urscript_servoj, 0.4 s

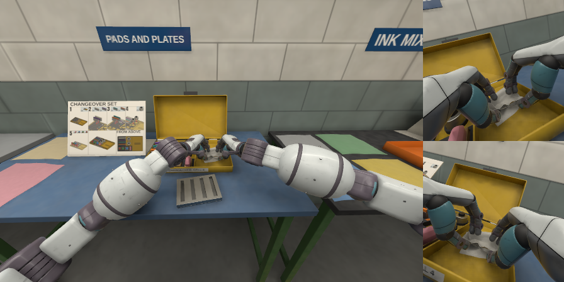R joints 104 45 -76 109 24 -48 80, 859 -42 897, 39 37 -84, 90 7 44, 25, tips 21 35 153, 30 80 155, 6 81 155. L joints 79 32 -43 109 24 -59 53, 858 29 898, 39 -37 -85, -90 7 -44, 25, tips 21 -35 153, 30 -81 154, 6 -81 154. Torso joints 324. Base. Camera 258 0 1300, 88 0 -48, 0 -100 0
servoj([1.8079, 0.7827, -1.3329, 1.8996, 0.4108, -0.8353, 1.3918]) # right
rq_move(201) # right
set_thumb([0.021, 0.035, 0.153]) # right
set_index([0.030, 0.080, 0.155]) # right
set_middle([0.006, 0.081, 0.155]) # right
servoj([1.3811, 0.5571, -0.7493, 1.8977, 0.4126, -1.0295, 0.9168]) # left
rq_move(200) # left
set_thumb([0.021, -0.035, 0.153]) # left
set_index([0.030, -0.081, 0.154]) # left
set_middle([0.006, -0.081, 0.154]) # left
set_torso([0.324])
set_base([0.000, 0.000, 0.0000])

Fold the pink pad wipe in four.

servoj([1.8180, 0.7986, -1.3236, 1.9316, 0.4298, -0.8574, 1.3868]) # right
rq_move(200) # right
set_thumb([0.022, 0.034, 0.154]) # right
set_index([0.030, 0.081, 0.155]) # right
servoj([1.3872, 0.5673, -0.7394, 1.9305, 0.4253, -1.0599, 0.9213]) # left
rq_move(201) # left
set_thumb([0.022, -0.034, 0.153]) # left
